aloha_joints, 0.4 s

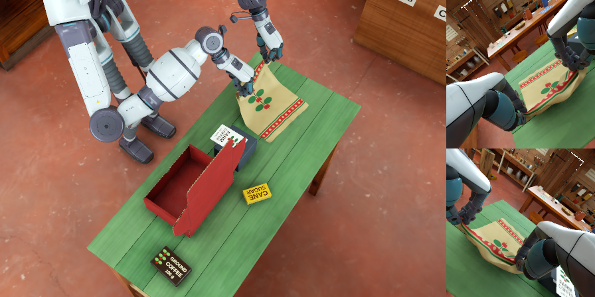R joints 58 28 -58 123 18 -95 58, 595 21 117, 1 0 -100, 99 14 1, 0, tips 21 55 150, 30 65 154, 5 68 154. L joints 92 64 -97 128 34 -62 72, 592 208 110, 0 0 -100, -99 13 0, 0, tips 20 -48 153, 31 -65 155, 7 -64 154. Torso joints 506. Base. Camera 1159 -896 1565, -28 40 -87, 81 58 0
[1.613, 1.110, -1.690, 2.230, 0.602, -1.081, 1.253, 0.00, 0.020, -0.048, 0.153, 0.031, -0.065, 0.155, 0.007, -0.064, 0.154, 1.020, 0.485, -1.017, 2.139, 0.318, -1.654, 1.005, 0.00, 0.021, 0.055, 0.150, 0.030, 0.065, 0.154, 0.005, 0.068, 0.154, 0.506, 0.000, 0.000, 0.000]

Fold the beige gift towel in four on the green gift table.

[1.620, 1.074, -1.682, 2.180, 0.629, -1.067, 1.224, 0.00, 0.025, -0.081, 0.139, 0.029, -0.042, 0.145, 0.007, -0.054, 0.148, 1.027, 0.491, -1.005, 2.110, 0.329, -1.634, 0.998, 0.00, 0.025, 0.076, 0.141, 0.029, 0.047, 0.146, 0.006, 0.059, 0.149, 0.506, 0.000, 0.000, 0.000]
